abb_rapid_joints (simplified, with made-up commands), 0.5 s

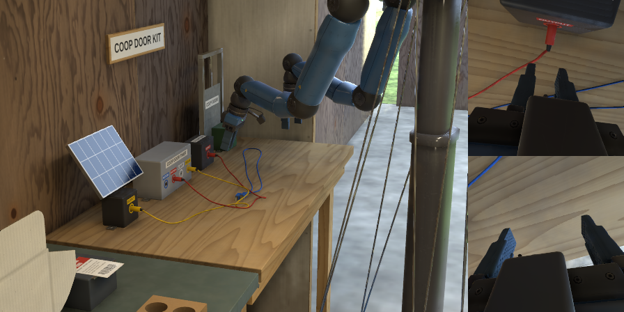R joints 8 11 102 0 -113 -8, 489 -272 122, 0 0 -100, 0 -100 0, 94. L joints -26 25 72 -11 -83 38, 603 5 85, 30 6 -95, 20 -98 0, 30. Torso joints 801. Base. Camera -685 2078 732, 50 -82 -27, -86 -52 -1
T_ROB_R: MoveAbsJ [7.8,11.0,101.8,0.0,-112.9,-7.8], v10, fine, tool0;
T_ROB_R: g_MoveTo 94.0;
T_ROB_L: MoveAbsJ [-26.2,25.3,72.2,-11.0,-83.2,37.6], v10, fine, tool0;
T_ROB_L: g_MoveTo 29.7;
Set_torso [800.7];
Set_base [0.0,0.0,0.0];

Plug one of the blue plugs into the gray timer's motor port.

T_ROB_R: MoveAbsJ [7.8,11.0,101.9,0.0,-112.9,-7.8], v10, fine, tool0;
T_ROB_L: MoveAbsJ [-26.6,24.3,74.1,-11.1,-84.2,38.0], v20, fine, tool0;
T_ROB_L: g_MoveTo 30.2;
Set_base [-0.1,0.0,0.0];
